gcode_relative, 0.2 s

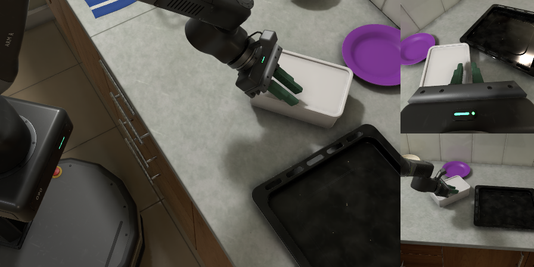R 659 213 86, 81 -10 -58, -13 -99 -1, 20. Camera 621 -357 901, -13 47 -87, 97 24 -2

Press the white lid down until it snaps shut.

G91 G1 X4.2 Y26.7 Z1.6
